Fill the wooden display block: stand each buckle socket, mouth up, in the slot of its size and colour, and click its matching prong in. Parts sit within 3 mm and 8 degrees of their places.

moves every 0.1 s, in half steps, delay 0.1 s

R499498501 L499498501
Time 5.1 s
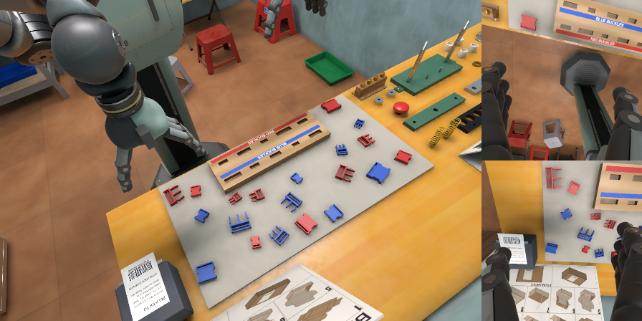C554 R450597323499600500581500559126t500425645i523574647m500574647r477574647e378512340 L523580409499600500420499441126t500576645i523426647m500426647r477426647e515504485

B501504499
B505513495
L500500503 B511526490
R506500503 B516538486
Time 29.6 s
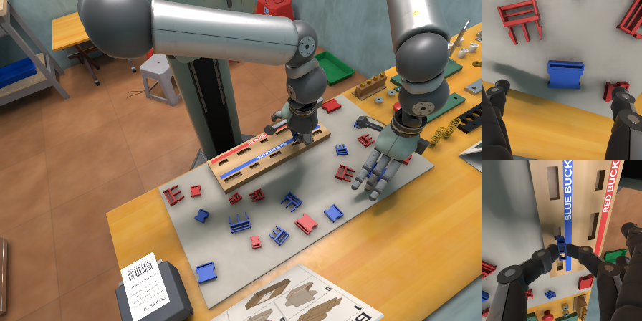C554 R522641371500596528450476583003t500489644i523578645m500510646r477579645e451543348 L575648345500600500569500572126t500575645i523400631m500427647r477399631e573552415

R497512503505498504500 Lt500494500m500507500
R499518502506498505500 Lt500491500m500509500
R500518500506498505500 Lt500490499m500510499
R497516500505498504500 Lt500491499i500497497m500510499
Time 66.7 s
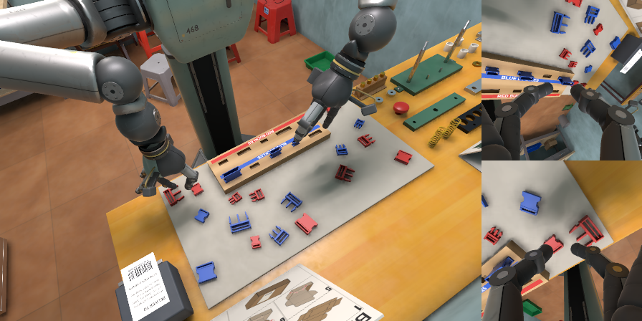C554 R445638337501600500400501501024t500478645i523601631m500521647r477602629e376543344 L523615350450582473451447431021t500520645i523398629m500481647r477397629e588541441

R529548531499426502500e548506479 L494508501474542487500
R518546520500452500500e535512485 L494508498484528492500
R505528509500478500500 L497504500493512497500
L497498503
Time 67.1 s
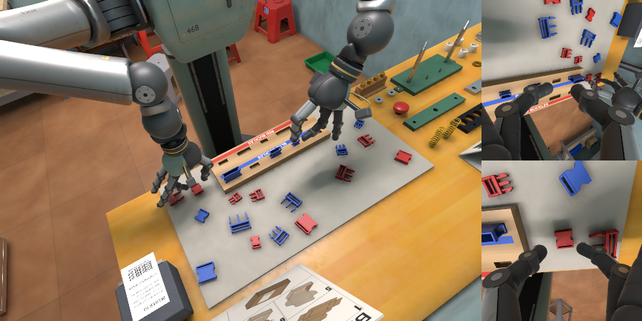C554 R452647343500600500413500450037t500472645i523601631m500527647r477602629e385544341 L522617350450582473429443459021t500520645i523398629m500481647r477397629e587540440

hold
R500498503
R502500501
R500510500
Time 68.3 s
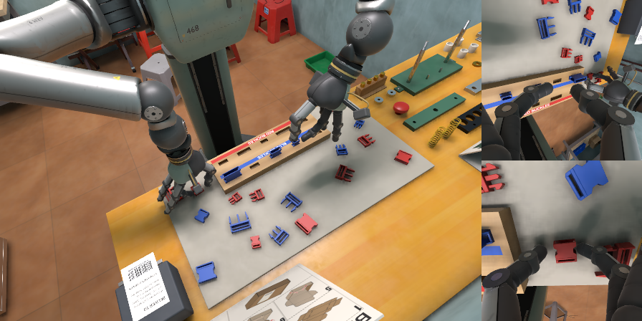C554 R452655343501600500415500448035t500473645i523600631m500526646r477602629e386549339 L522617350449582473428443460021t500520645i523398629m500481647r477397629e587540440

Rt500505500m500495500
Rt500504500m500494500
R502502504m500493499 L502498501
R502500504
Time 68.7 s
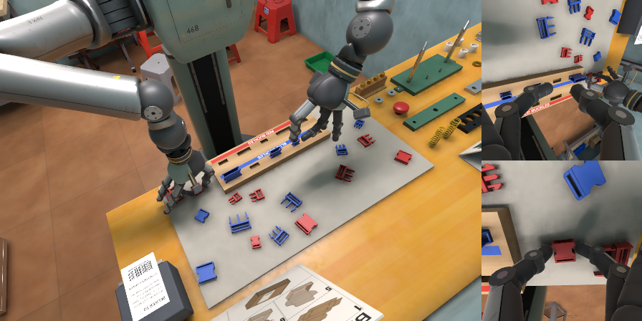C554 R451655343500600499415500448027t500480645i523600632m500525647r477602629e386549339 L522617350449582473428443460021t500520645i523398629m500481647r477397629e587540440

R502498504 L502498504
R500492503t500503499m500495498 L502496504
R499486502t500510497i500500499m500487496r500498502
R490480497t500515494i500497502m500480492r500495504
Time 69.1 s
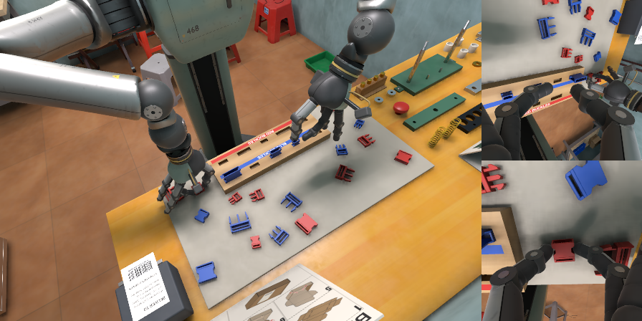C554 R452654343501600500415500448024t500480645i523600632m500522647r477602629e386549339 L523617350449582473428443460021t500520645i523398629m500481647r477397629e587539440

R481476492t500516493i500494505m500478491r500494505
R476470488500502500500t500516493i500495504m500477491r500494505
R474466484500510500500t500515494i500496503r500494505 L500496503
R474462481500536500500i500497502r500493505
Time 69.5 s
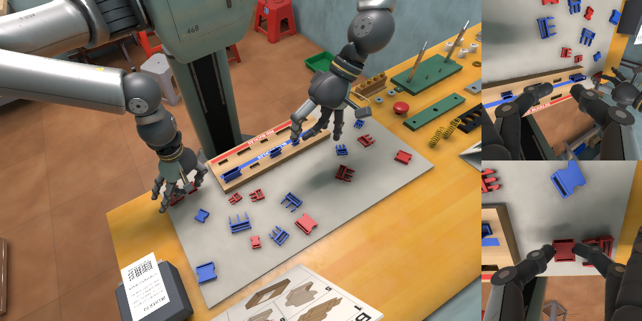C554 R448648340501600500414501449011t500486643i523593638m500515644r477596634e381547341 L523616350449582473428443460021t500520645i523398629m500481647r477397629e587539440

R474458481502562501500t500492504i500510491m500509505r500507494e470488514
R475452480504578498500t500490504r500509493e469486519
R481458482504568498500i500511491r500509493
R490476490501536498500r500504497
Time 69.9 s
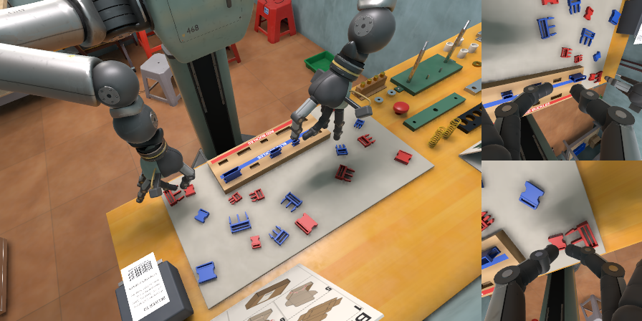C554 R442639336502600501400502493010t500486644i523599632m500514646r477601631e373545345 L523616350449582473428443460021t500520645i523398629m500481647r477397629e587539441

hold
hold
R519488536499476502500t500498500m500501500
R536486570497452503500t500495500m500504500 L500496503
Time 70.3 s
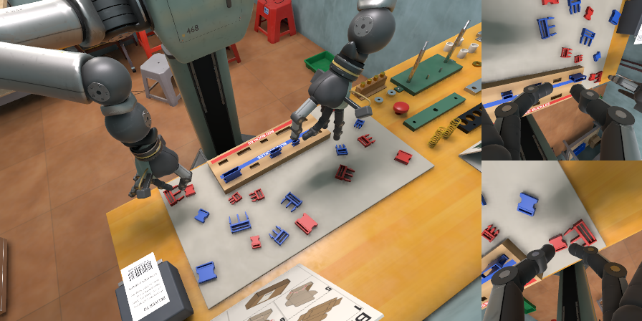C554 R442638335502600501400502500016t500482645i523603629m500516646r477603629e371544346 L523616350449582473428443460021t500520645i523398629m500481647r477397629e587539441

R539522576497446503500t500492500m500508500 L499500502
R534560563499454502500t500490500m500510500 L497506500
R517550537499474502500 L496508499
R504518511500492500500
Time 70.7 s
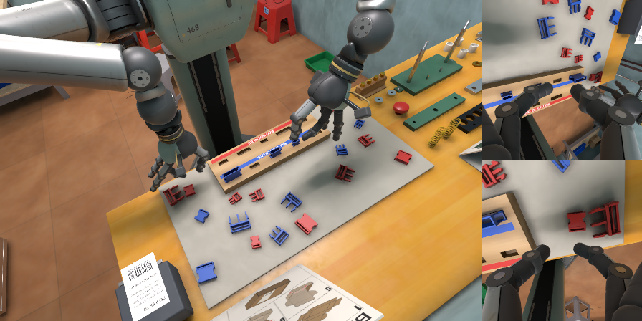C554 R450644350500600500406500465031t500475645i523603629m500524646r477603629e381544342 L523617350449582473428442460021t500520645i523398629m500481647r477397629e587539440

R499500504
hold
hold
hold
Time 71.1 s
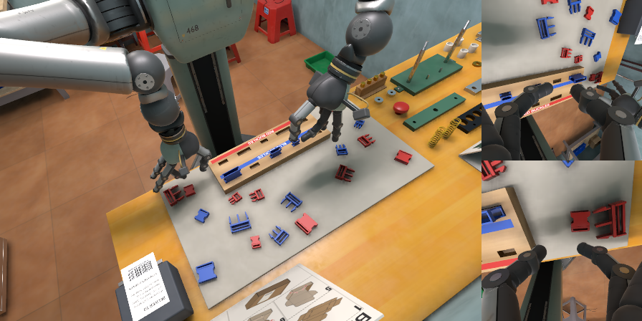C554 R449645350500600500407500464038t500471645i523603629m500527646r477603629e383544341 L522617350450582473428443460021t500520645i523398629m500481647r477397629e587540440

R500514500
R498526499e512508494
R497532500
R499528502
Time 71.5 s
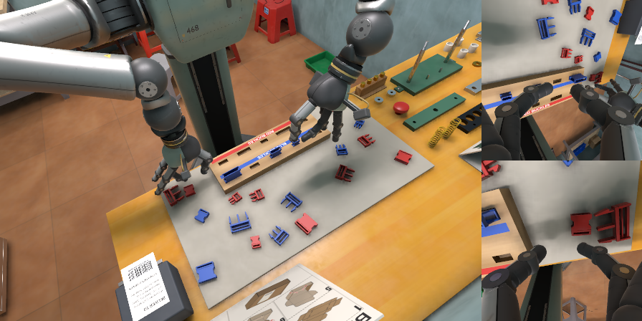C554 R450649350500600500407500464038t500471645i523603629m500527646r477603629e384545341 L522617350450582473428443460021t500520645i523398629m500481647r477397629e587540440

R499522502
R500514500
R503506493
R507500485
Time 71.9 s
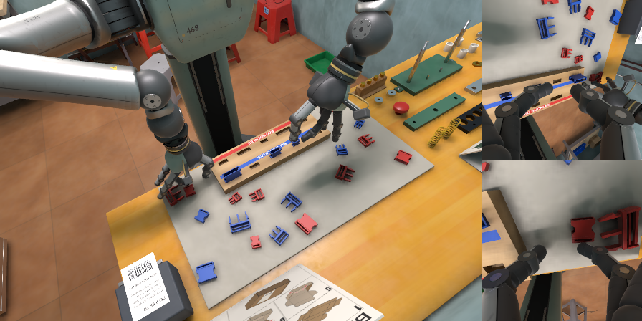C554 R449653349500600500407500464038t500471645i523603629m500527646r477603629e385548340 L522617350450582473428443460021t500520645i523398629m500481647r477397629e587540440

R508498481
R508498478
R508498478
R507498482
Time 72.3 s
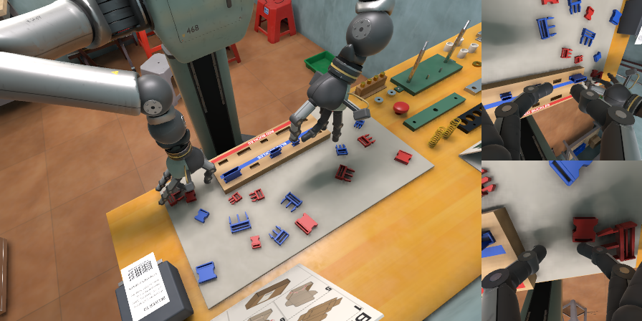C554 R451653344500600500407500464038t500471645i523603629m500527646r477603629e386548339 L522617350449582473428443460021t500520645i523398629m500481647r477397629e587540440

R505490491
R501480496
R492472488
R485472477
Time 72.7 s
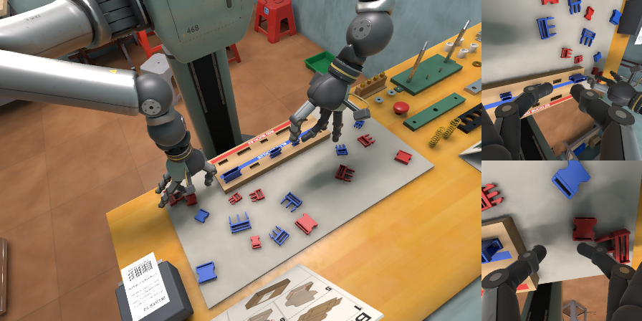C554 R452651342500600500407500464038t500471645i523603629m500527646r477603629e386547339 L522617350449582473428443460021t500520645i523398629m500481647r477397629e587540440

R481478466
R479486462
R486494476
hold
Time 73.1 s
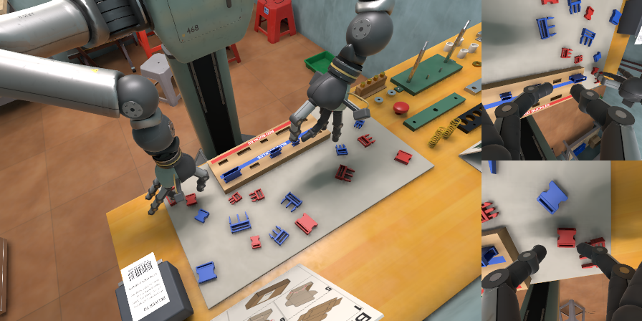C554 R448647335501600500407501464038t500471645i523603629m500527646r477603629e381546341 L522617350449582473428443460021t500520645i523398629m500481647r477397629e587540440

R499498502
hold
R500500503
R499512502499510502500 L502498504
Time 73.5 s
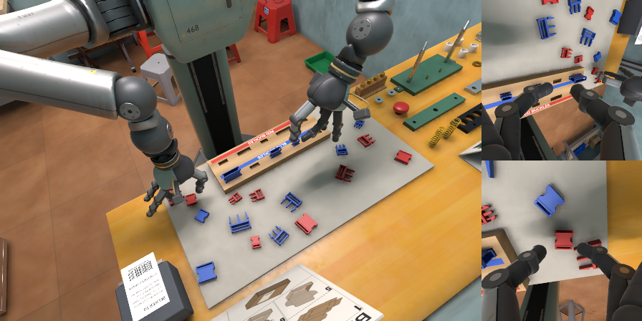C554 R448647334500600500407500464038t500471645i523603629m500527646r477603629e380546342 L522617350449582473428443460021t500520645i523398629m500481647r477397629e587540440

R496524502499518502500e512506494 L505498504
R496530502500514500500 L506498505
R499530502 L508498506
R500524503 L508498506
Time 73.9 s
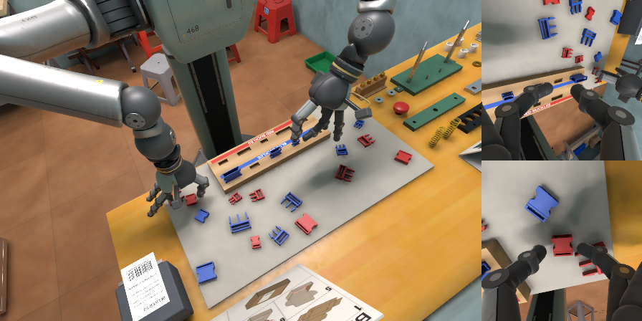C554 R447652334500600500404500473038t500471645i523603629m500527646r477603629e381548341 L523617350449582473428442460021t500520645i523398629m500481647r477397629e587540440

R500514503t500501500m500499500 L508498506
Rt500505500m500495500 L508498506
Rt500508500m500492500 L509498508
Rt500502500m500499500 L509498508
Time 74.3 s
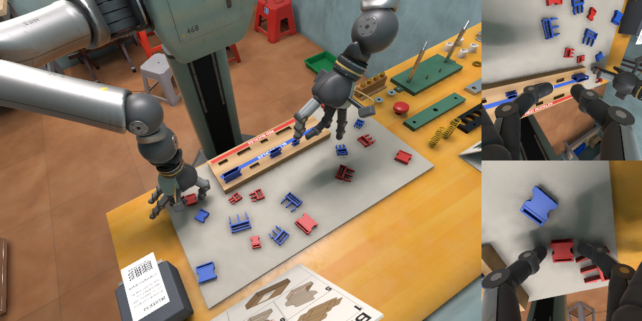C554 R447655334500600500404500473035t500473645i523603629m500526646r477603629e382550340 L525617351449582473428442460021t500520645i523398629m500481647r477397629e588540442

Rt500505499i500498502m500489498r500498501 L509496508
R503500503t500510497i500494505m500480494r500495504 L509496508
Rt500514495m500475491r500494505 L512498507
Rt500514495i500494505m500481493r500494505 L512498507
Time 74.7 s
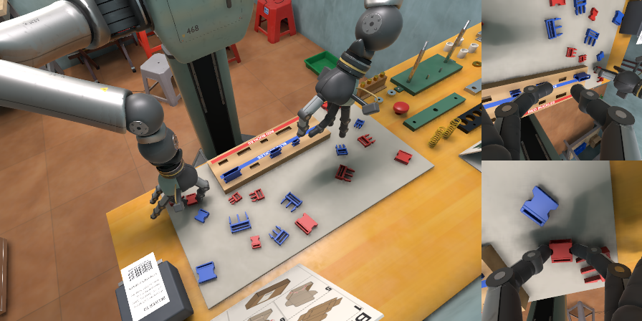C554 R447655334500600500404500472023t500478644i523599632m500519645r477600632e382550340 L527617352449582472428442460021t500520645i523398629m500481647r477397629e588540444

R499496502t500515495i500494505m500481493r500494505 L511496509
R499490502i500494505r500494505 L511496509
R499484502i500493505r500493505 L511496509
R493478499r500493504 L511496509
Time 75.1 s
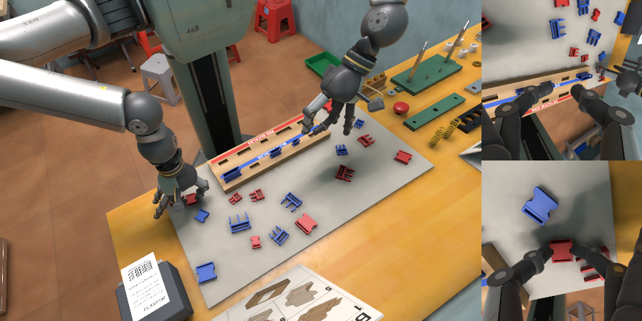C554 R447654334500600500404500472022t500479644i523593637m500519646r477593637e382549340 L530616354450582473428443460021t500520645i523398629m500481647r477397629e589540446

R487474494t500513496m500480492r500496502 L511498509
R483468489499506502500i500498501r500496502 L511498509
R484464487499516502500i500497502r500494503 L512496510
R492458488500542500500 L514496509
